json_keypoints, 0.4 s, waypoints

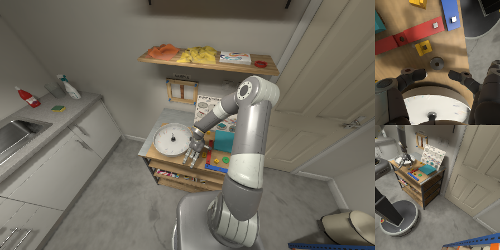R 498 35 907, 0 -1 -100, -77 64 0, 48, tips 0 -37 158, 30 123 159, 0 34 160, -30 125 157. Base. Camera 18 149 1760, 67 -6 -74, -9 -100 0
{"arm": {"points": [497.8, 35.4, 1026.6, 524.2, 13.0, 906.8, 471.8, 56.6, 906.5], "thumb": [0.0, -37.0, 157.6], "index": [30.3, 122.8, 158.7], "middle": [0.0, 34.4, 160.1], "ring": [-30.3, 124.7, 156.8]}, "base": [0.0, 0.0, 0.000]}

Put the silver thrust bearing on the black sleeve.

{"arm": {"points": [498.0, 34.0, 973.6, 524.3, 12.8, 853.6, 472.1, 56.2, 853.6], "thumb": [0.0, -37.3, 158.1], "index": [30.3, 125.3, 156.3], "middle": [0.0, 34.5, 160.2], "ring": [-30.3, 124.8, 157.4]}}
